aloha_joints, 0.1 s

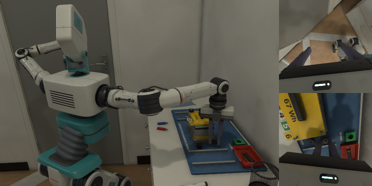R joints 62 124 -67 87 -75 90 -46, 153 -692 37, 0 0 -100, 21 -98 0, 23. L joints -12 117 39 114 -55 100 -141, 334 338 157, 0 0 -100, 0 -100 0, 128. Torso joints 203. Base. Camera -716 -867 610, 79 50 -37, 52 -85 -6
[-0.208, 2.045, 0.680, 1.991, -0.960, 1.742, -2.453, 1.00, 1.078, 2.162, -1.161, 1.512, -1.301, 1.579, -0.807, 0.18, 0.203, 0.000, 0.000, 0.000]

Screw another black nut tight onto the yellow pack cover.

[-0.208, 2.046, 0.680, 1.991, -0.960, 1.742, -2.453, 1.00, 1.080, 2.150, -1.051, 1.471, -1.316, 1.694, -1.197, 0.14, 0.203, 0.000, 0.000, 0.000]
